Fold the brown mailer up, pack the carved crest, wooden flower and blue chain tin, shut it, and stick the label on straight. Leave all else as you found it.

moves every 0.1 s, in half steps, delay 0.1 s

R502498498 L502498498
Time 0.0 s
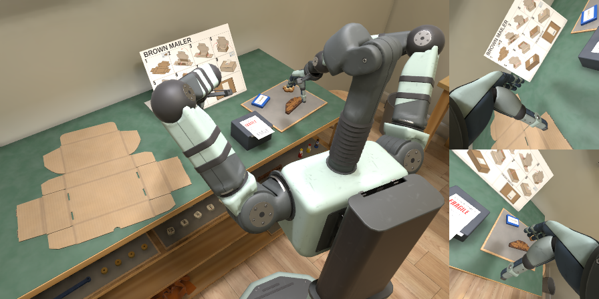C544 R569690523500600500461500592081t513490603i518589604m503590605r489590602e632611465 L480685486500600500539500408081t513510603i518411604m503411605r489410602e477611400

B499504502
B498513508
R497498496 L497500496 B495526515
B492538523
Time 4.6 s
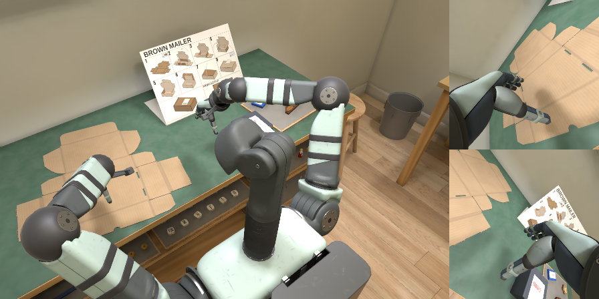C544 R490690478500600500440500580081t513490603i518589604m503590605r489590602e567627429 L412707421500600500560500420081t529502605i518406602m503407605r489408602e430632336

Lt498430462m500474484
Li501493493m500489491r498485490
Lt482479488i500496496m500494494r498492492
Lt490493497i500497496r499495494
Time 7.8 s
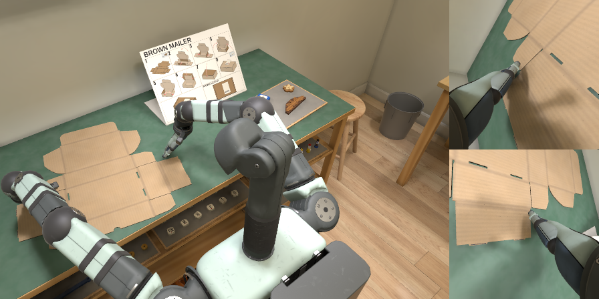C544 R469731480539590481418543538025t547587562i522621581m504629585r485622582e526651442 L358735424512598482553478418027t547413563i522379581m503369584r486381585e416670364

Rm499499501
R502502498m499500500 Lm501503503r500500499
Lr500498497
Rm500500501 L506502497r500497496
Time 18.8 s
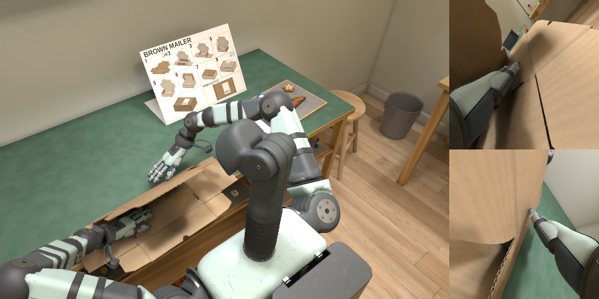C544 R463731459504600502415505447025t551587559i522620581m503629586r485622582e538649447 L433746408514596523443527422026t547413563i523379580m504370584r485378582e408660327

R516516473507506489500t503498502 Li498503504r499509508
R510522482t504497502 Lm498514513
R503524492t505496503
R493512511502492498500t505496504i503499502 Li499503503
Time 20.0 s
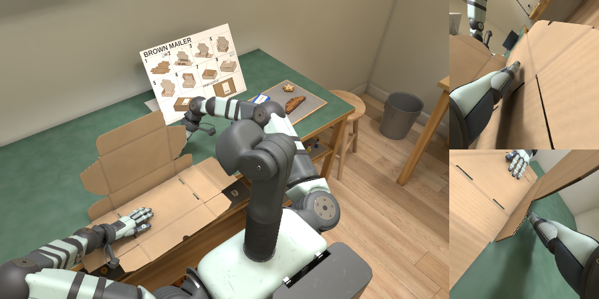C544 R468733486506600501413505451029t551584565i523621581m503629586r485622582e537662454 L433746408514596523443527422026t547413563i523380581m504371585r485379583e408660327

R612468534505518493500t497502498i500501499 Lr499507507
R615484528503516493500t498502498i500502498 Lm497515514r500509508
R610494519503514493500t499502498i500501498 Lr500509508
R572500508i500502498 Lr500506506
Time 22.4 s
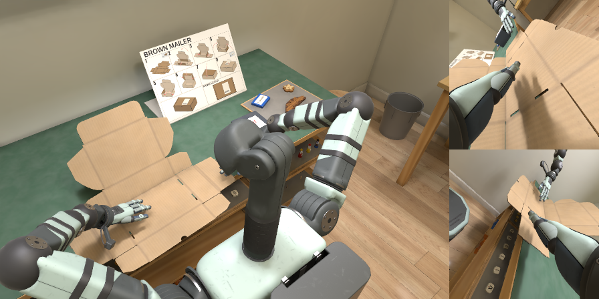C544 R524735463487599494410485458026t546587562i523622580m503629586r485622582e593648442 L430734411497600507436504423020t547413563i522379581m501382596r485379583e418645333

R534596428478492542500 L489464538474520542500m501494494
R508600444479492535500 L495472535479516535500m500496495
R484576458485494524500e528614524 L504488530487510522500
R466548462492496515500e520592511 L507500517492506513500
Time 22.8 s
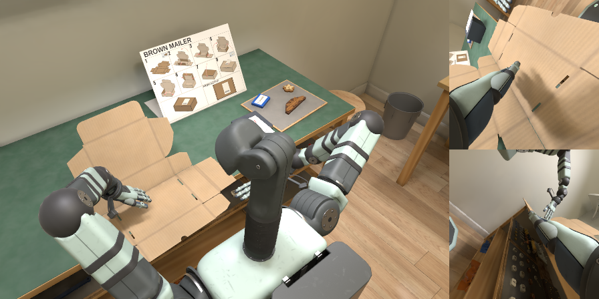C544 R531754447459588477422453458026t546587562i523622580m503629586r485622582e604667446 L427726419468594492429470436025t547413563i522379581m503373588r485378582e434634350

R456538458493496511500e508580511 L506506511495506511500m500499499
R437526444497498508500 L510516511497504507500
R414514423497500507500 L511532508
R404496409 L500538500
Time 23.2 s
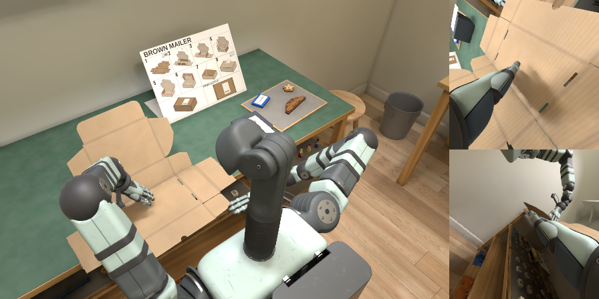C544 R522762437452583472428444459026t546587562i523622580m503629586r485622582e605683449 L429728422460591489430462440026t547413563i522379581m503371586r485378582e439634357

R406484406 L490538489
R438462434 L490526487m500501501
R473446467502500498500
R500436488505500491500 Lm501504505
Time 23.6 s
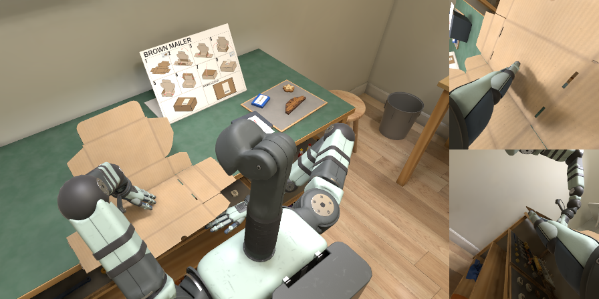C544 R504759420451582471429443459026t546587562i523622580m503629586r485622582e592685457 L428733422462592491429465439029t547413563i521378579m502366579r485378582e436637358

R511434494508500487500e548458467 Li501503503m501504506
R507430503512500482500 L499514494m501505507
R496430517513500478500 Li502504504m502506507
R484436531513498476500 Li503504504m502510511
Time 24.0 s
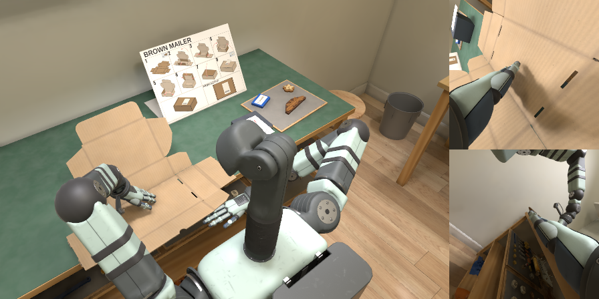C544 R505746419459588476423452457026t546587562i523622580m503629586r485620584e599676451 L428733422463593492428467439029t547413563i521377577m502366579r485378582e435637357

R475442540513500476500 Li504503504
R470454545514502474500 Li504503504m503508509
R466464547514504474500 Li504504504m503508510
R466476545514504474500r498502497 Li504504505m503509510
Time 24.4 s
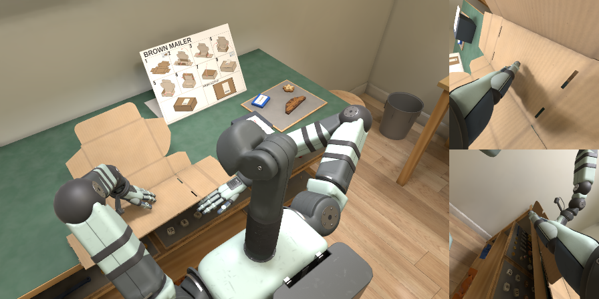C544 R502735427475596485416471453026t546587562i523622580m503629586r487620584e594660449 L428733423464593493428468439028t547413563i521377578m502368580r485378582e435637357

R467486541513504476500r497502497 Li504504505m504509511
R469494537511504478500r496503496 Li504505506m505510511
R472502532510504482500r495504495 Lm506510511
R475512526508502487500r494504495 Lm506511512
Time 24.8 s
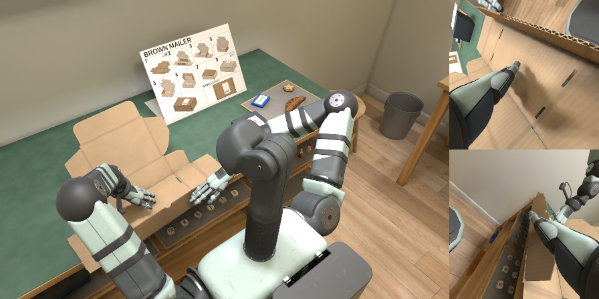C544 R497732436492600495412491453026t546587562i523622580m503629586r491619584e580648448 L429733423463593492429466438027t547413563i522379581m500368581r485378582e435637358

R480522519507502489500r493504496 Lm507511512
R488528512r492503497 Li503504504m507511513
R493530505r492501498 Lm508512513
R496524501499502496500r492498501 Lm508514514
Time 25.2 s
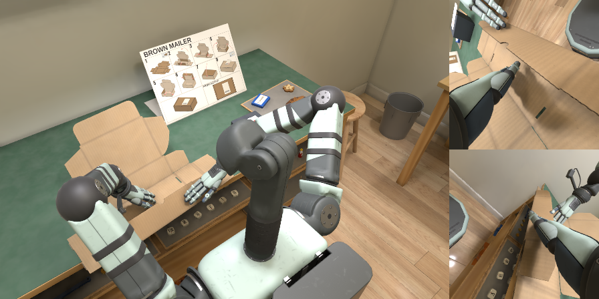C544 R494735440499600499412498453026t546587562i523622580m503629586r489625578e572646449 L429733423463593492429466438027t547413563i523380581m501368582r485378582e435637358

R498514498m500497503r491496504 Lm509513513
R507482489503502492500m500497503r491495507 Li502503503
R519446477504502487500m500498502r491493509 Lm510513513
R544442469506502487500m500502498r493494507 Lm510515514
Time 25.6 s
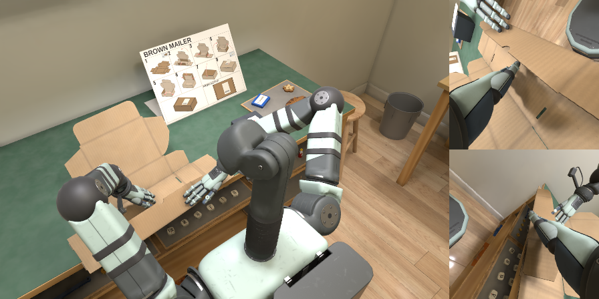C544 R495736439499600499412498453025t546587562i523622580m504627588r485626576e573646448 L429733424463593492429467438025t547413563i524381583m502370584r485378582e435637357

R566462468504502487500r495496504e563478463 Li500502502
R566488464503502490500r496497502e555492474
R550498456503502492500 Lm510516514
R533468463503510490500r504501500e538488468 Li500502502m510516514
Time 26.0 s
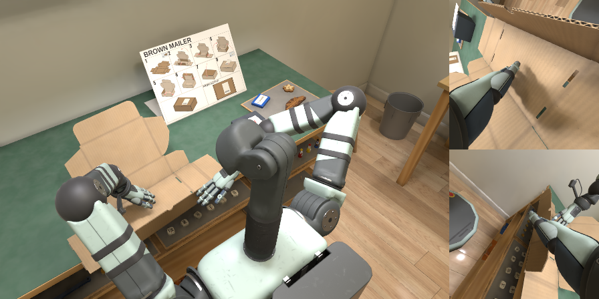C544 R507727433506600503412506454026t546587562i523622580m504629586r478620583e584641440 L429733423463593492429467438025t547413563i524381583m502370584r485378582e435637358

R518428481502522488500r506502499e546494465 Li500501501
R487416506504532485500r507502499e512490482 Li499500501m510517514
R457426526504538483500e464480501 Lm511517515
R433436538503542481500e427472512
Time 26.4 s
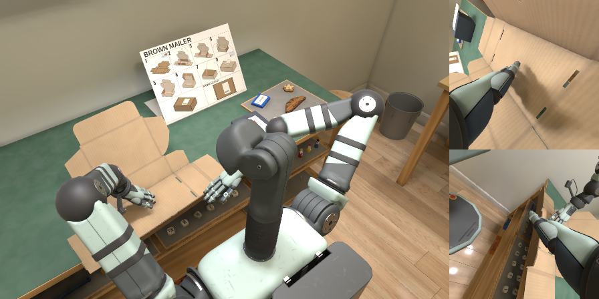C544 R511716429514599504407514467026t546587562i523622580m504629586r483621582e591639435 L429733423463593493429467438025t547413563i523381583m502370584r485378582e435637357

R424442537504540483500e413476512 Li499503503m511517515
R447462522503526490500e439486509 Li499500500
R480486505501510496500 Lm510518516
Lm510519516
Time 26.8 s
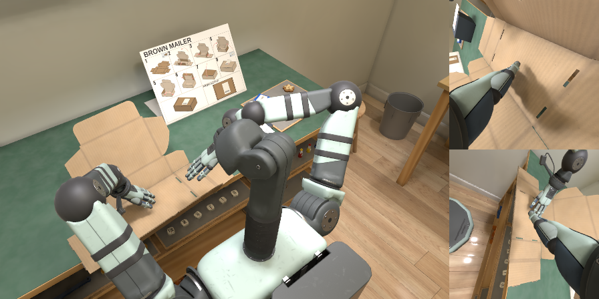C544 R498704436526597501404526493026t546587562i523622580m504629586r485621582e577634437 L428733423464593493429467438026t547413563i523380583m503370584r485378582e435637357

Li498502502
Lm510519516
Lm510519516
Rt503499500i499498501m500501498 Li499500499
Rt518485507i498497503m500499500 Lm510520516
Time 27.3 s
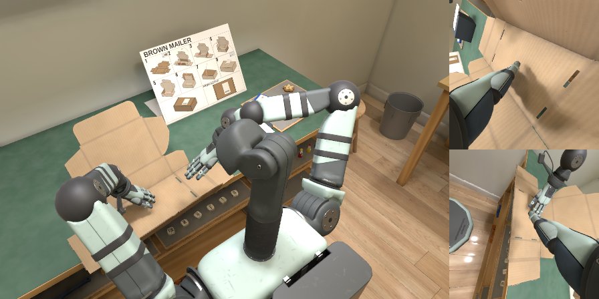C544 R498704436526597501404526494026t546587562i523622580m504629586r485621582e576634436 L429733424463593493429467438025t547413563i522381583m503370585r485378582e435637357

Rt525458521i497494506m500493504r502498502 Li500499498
Rt511429532i496491507m500488504r503495504
Rt476411530i497491507m500482505r504494504 Li501499499
Rt447417511i498494504m500492499r503492503 Lm510520516
